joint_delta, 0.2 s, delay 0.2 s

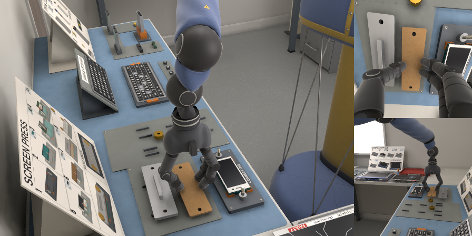R joints 98 -8 -118 60 -68 21 -6, 875 202 31, 0 -1 -100, -97 23 0, 33, tips 0 -28 177, 15 27 178, -15 27 178. Torso joints 681. Camera 1212 802 703, -38 -73 -57, -86 50 -7

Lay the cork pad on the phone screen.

R506508508519503488511484t500505498i500496499m500496499
